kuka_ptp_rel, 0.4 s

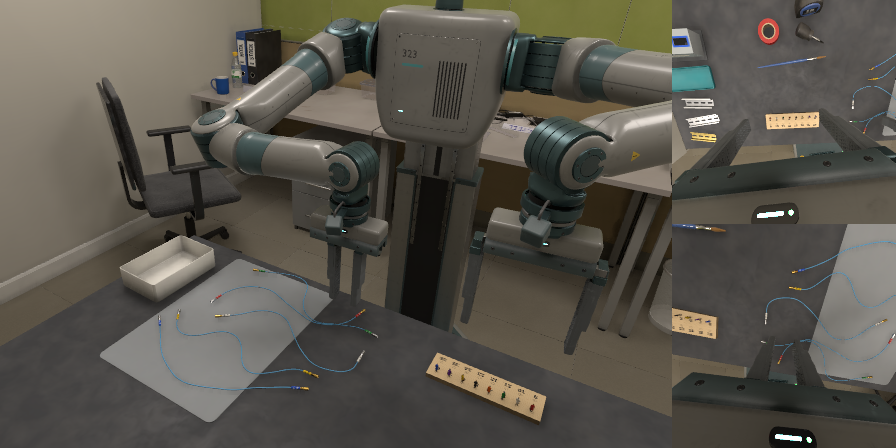R joints 70 18 -80 101 -108 98 -98, 557 -15 116, -1 -1 -100, -4 -100 1, 33. L joints 97 45 -101 95 95 -83 50, 642 282 219, 0 -1 -100, 0 -100 1, 128. Torso joints 769. Camera 1211 253 659, -80 -36 -49, -42 91 2

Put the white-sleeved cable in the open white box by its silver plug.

R: PTP_REL {A1 -2.21, A2 -4.29, A3 -2.58, A4 -8.13, A5 -2.94, A6 -3.88, A7 -2.93}
R: GRIP(28.1)
L: PTP_REL {A1 0.05, A2 -0.01, A3 0.02, A4 0.09, A5 0.02, A6 -0.06, A7 0.10}
